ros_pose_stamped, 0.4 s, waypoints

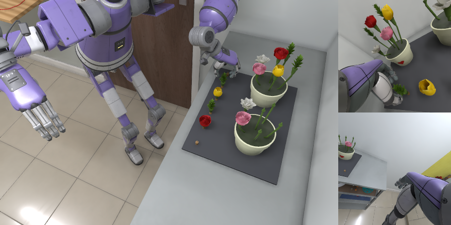R 390 -392 1196, 0 0 -100, 100 0 0, 96, tips 15 -12 123, 21 106 124, 4 106 125, -13 107 122. L 439 235 938, -9 8 -99, -64 -77 0, 41, tips 15 -19 125, 24 -74 125, 7 -74 125, -10 -40 66. Base. Camera 863 -381 1666, -48 36 -80, 65 76 -5
right_pose: {position: {x: 0.3896, y: -0.3925, z: 1.1964}, orientation: {x: -0.707, y: -0.707, z: 0.000, w: 0.000}}
right_gripper: {position: 0.0960}
right_thumb: {thumb_x: 0.0150, thumb_y: -0.0120, thumb_z: 0.1231}
right_index: {index_x: 0.0211, index_y: 0.1056, index_z: 0.1242}
right_middle: {middle_x: 0.0040, middle_y: 0.1063, middle_z: 0.1253}
right_ring: {ring_x: -0.0125, ring_y: 0.1067, ring_z: 0.1216}
left_pose: {position: {x: 0.4388, y: 0.2353, z: 0.9385}, orientation: {x: -0.938, y: 0.342, z: 0.057, w: 0.021}}
left_gripper: {position: 0.0405}
left_thumb: {thumb_x: 0.0154, thumb_y: -0.0186, thumb_z: 0.1247}
left_index: {index_x: 0.0242, index_y: -0.0738, index_z: 0.1253}
left_middle: {middle_x: 0.0066, middle_y: -0.0744, middle_z: 0.1255}
left_ring: {ring_x: -0.0100, ring_y: -0.0403, ring_z: 0.0656}
base: {forward: 0.0000, left: 0.0000, turn_left: 0.000}

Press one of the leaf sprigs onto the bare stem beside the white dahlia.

left_pose: {position: {x: 0.4389, y: 0.2354, z: 0.9220}, orientation: {x: -0.938, y: 0.342, z: 0.056, w: 0.021}}
left_gripper: {position: 0.0407}
left_thumb: {thumb_x: 0.0154, thumb_y: -0.0179, thumb_z: 0.1246}
left_index: {index_x: 0.0241, index_y: -0.0737, index_z: 0.1253}
left_middle: {middle_x: 0.0066, middle_y: -0.0743, middle_z: 0.1255}
left_ring: {ring_x: -0.0100, ring_y: -0.0407, ring_z: 0.0659}
base: {forward: -0.0001, left: 0.0001, turn_left: 0.000}
